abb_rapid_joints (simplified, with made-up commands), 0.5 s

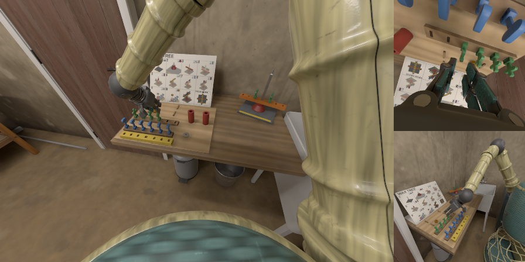R joints 147 -7 48 106 -79 -52 113, 700 172 114, 63 -15 -77, 24 97 0, 24. Torso joints 464. Base. Camera 133 -5 477, 72 -4 -69, -6 -100 0
MoveAbsJ [146.6,-7.5,48.0,106.3,-79.4,-52.1,112.5], v10, fine, tool0;
g_MoveTo 24.3;
Set_torso [464.0];
Set_base [0.0,0.0,0.0];

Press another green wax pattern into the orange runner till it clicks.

MoveAbsJ [145.2,-8.6,46.4,106.3,-81.2,-50.5,114.5], v40, fine, tool0;
